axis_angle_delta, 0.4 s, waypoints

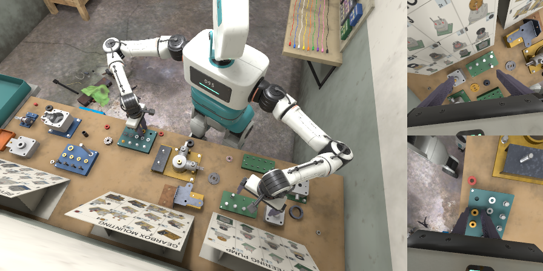R 374 -254 37, 0 0 -100, 94 35 0, 34. L 400 400 213, 0 0 -100, -1 -100 0, 128. Base. Camera 674 333 1090, -39 -26 -88, -59 81 2

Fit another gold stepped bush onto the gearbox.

right position: 0.0 0.0 0.0; rotation: 0.05 -1.00 0.01 0.4; gripper: 0.0
left position: 0.0 0.0 0.0
base: 0.0 0.0 0.0
